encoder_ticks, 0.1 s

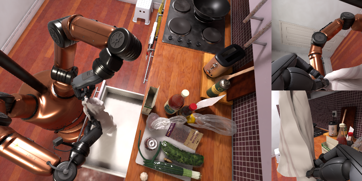R joints -38 50 -13 62 -124 -90 143, 369 196 1191, -80 17 -57, 18 98 4, 0, tips 13 34 106, 18 45 106, 3 41 107, -10 38 102. L joints -45 4 -60 63 44 115 -114, 344 226 1369, 34 -35 -87, 36 91 -23, 0, tips 17 -32 105, 14 -44 106, 5 -38 53, -9 -36 47. Torso joints 94. Camera 549 261 1833, -29 24 -93, 52 85 6
1619,2614,1897,2752,638,1020,3674,0,13,34,106,18,45,106,3,41,107,-10,38,102,1541,2094,1366,2763,2547,3354,746,0,17,-32,105,14,-44,106,5,-38,53,-9,-36,47,94

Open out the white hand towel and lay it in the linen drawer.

1618,2611,1896,2750,638,1024,3673,0,15,57,97,16,32,101,4,33,102,-10,38,102,1531,2083,1368,2769,2536,3334,770,0,14,-51,97,17,-25,97,5,-38,53,-9,-35,47,94
